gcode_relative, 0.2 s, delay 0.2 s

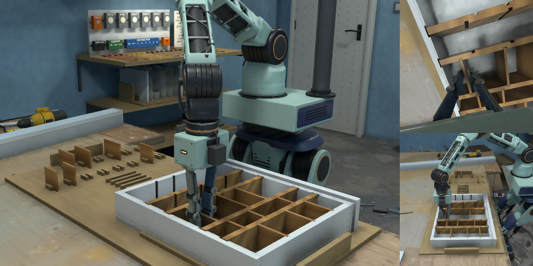R 566 256 847, 0 0 -100, -100 1 0, 21. Base. Camera 1201 867 1268, -69 -67 -26, -70 72 1

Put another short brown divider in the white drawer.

G91 G1 X0.0 Y0.0 Z7.4 A0.0 B0.0 C0.0 S24.0
